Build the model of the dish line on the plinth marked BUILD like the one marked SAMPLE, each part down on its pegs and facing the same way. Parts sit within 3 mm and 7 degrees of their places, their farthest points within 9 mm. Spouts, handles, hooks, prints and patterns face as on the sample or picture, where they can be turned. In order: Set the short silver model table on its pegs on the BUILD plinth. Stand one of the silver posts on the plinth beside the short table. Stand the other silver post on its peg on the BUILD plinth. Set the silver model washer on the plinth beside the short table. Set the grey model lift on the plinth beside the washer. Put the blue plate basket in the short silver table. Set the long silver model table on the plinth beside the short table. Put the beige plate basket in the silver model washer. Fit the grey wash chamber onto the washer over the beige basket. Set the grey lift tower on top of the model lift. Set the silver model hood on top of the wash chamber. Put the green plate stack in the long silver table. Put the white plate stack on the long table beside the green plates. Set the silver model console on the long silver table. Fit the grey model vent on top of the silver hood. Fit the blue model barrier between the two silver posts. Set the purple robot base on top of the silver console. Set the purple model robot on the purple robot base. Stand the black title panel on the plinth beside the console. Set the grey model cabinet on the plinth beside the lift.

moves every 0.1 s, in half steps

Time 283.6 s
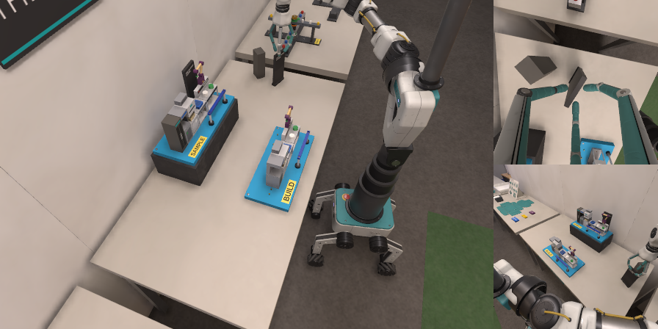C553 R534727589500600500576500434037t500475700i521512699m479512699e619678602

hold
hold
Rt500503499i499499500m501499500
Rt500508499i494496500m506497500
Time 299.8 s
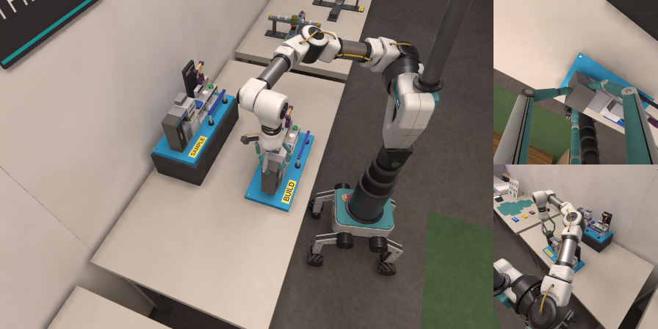C553 R511724412501600501537499593044t500484697i530517699m470516699e549656492

R503532500
R503512500
Rt500509497m528492492
hold
R503496500501500498500
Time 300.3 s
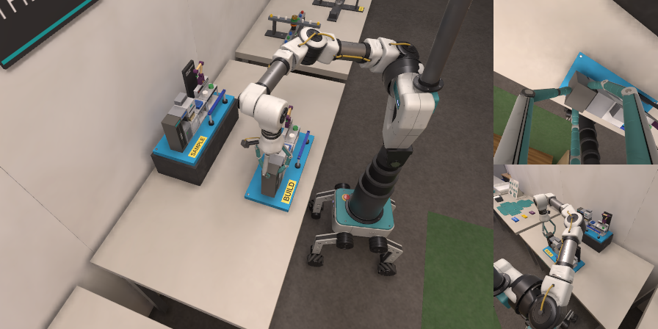C553 R511728412500600501537499593044t500484697i530517699m470516699e548658493

hold
hold
hold
R505498503
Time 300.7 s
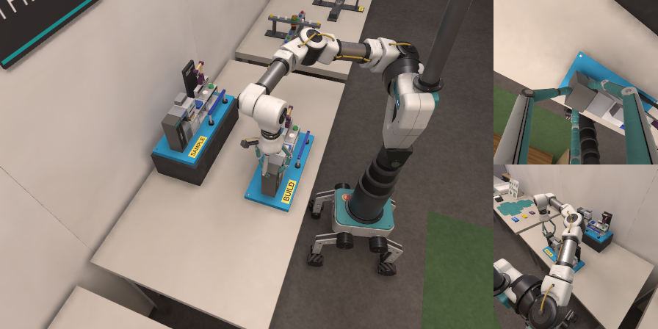C553 R512728412501600501537498593044t500484697i530517699m470517699e548658492

R505502506
R506504509502500501500
R507506507t500508498i471490491
R506506505
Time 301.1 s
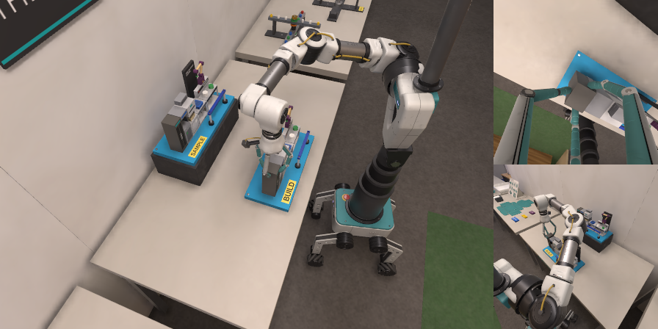C553 R512729413501600502537498593044t500484698i530517699m470516699e548659494

R504508501
R503510500
R501510498
R503510500
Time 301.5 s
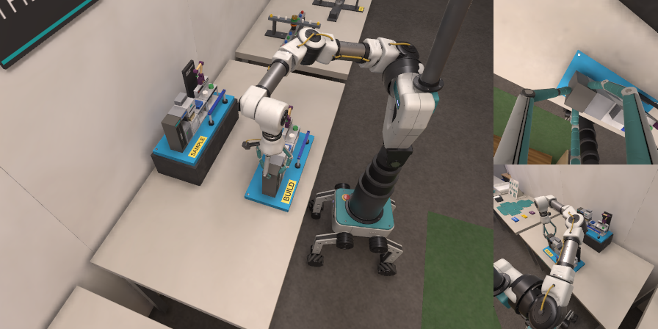C553 R512731413501600502537498593044t500484698i530517699m470516699e547660494

R503512500
R503512500
Rt500508498
hold
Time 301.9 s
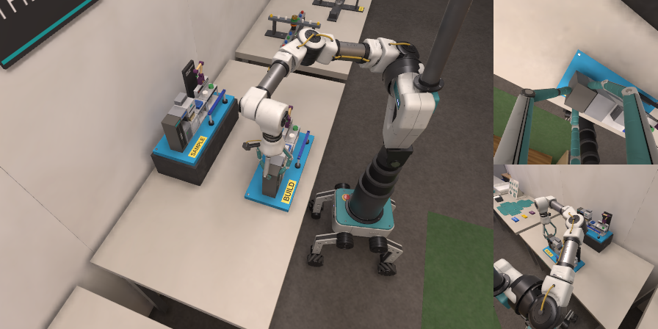C553 R513732413501600502537498593044t500484698i530517699m470516699e547660494

hold
R500502500t500506498i478493494m521494495
R500498500t500502500i492498499m507498499
Rt500499500i501500500m499500500
R503494500t500499500i501500500m499501500
